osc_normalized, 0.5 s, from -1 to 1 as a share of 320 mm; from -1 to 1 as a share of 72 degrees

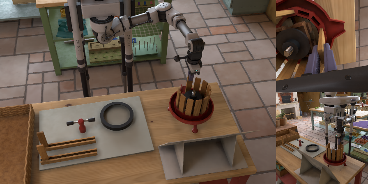R 553 428 218, 0 0 -100, -100 0 0, 9. Base. Camera 1698 -50 1439, -66 11 -74, 16 99 0

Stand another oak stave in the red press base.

[0.002, 0.002, -0.037, 0.000, 0.000, 0.000, 1.00, 0.000, 0.000, 0.000]
